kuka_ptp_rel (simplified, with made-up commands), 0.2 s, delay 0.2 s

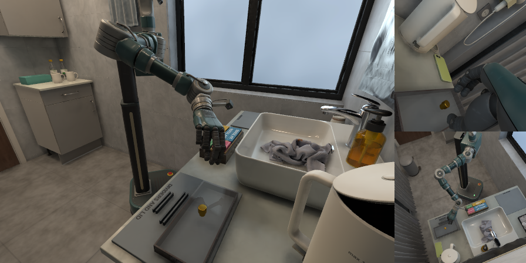R joints 79 120 -108 98 23 -63 96, 135 -777 144, -20 -37 -91, 6 -93 37, 37, tips 15 21 124, 24 72 125, 7 73 126, -10 40 66, -22 39 59. Torso joints 715. Base. Camera -28 -1190 426, 26 87 -42, 96 -28 0

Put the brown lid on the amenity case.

PTP_REL {A1 2.41, A2 -3.76, A3 -2.63, A4 -13.83, A5 14.62, A6 3.93, A7 -8.72}
